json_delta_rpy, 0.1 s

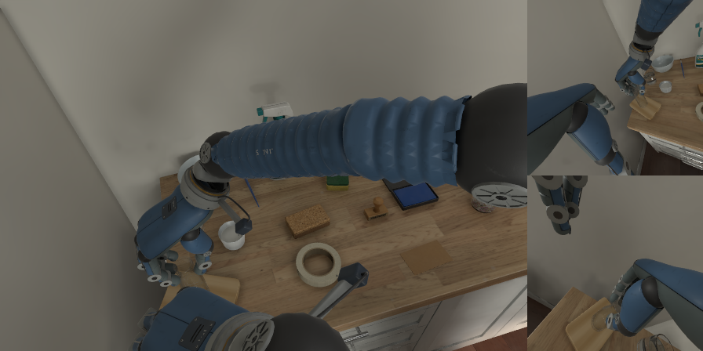R 880 -82 1066, 0 0 -100, 71 71 0, 33, tips 26 44 198, 37 101 199, 6 105 200, -22 99 194. L 657 47 1205, 0 0 -100, -100 0 0, 154, tips 26 17 196, 37 -167 198, 7 -168 200, -22 -169 194. Camera 472 138 1775, 41 -55 -73, -86 -51 -10

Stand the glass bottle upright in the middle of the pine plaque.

{"right": {"grip": 0.30, "thumb": {"thumb_x": 0.9, "thumb_y": -4.5, "thumb_z": 0.0}, "index": {"index_x": 0.0, "index_y": 5.9, "index_z": -0.3}, "middle": {"middle_x": 0.0, "middle_y": 5.1, "middle_z": -0.1}, "ring": {"ring_x": 0.0, "ring_y": 8.3, "ring_z": 0.0}}}
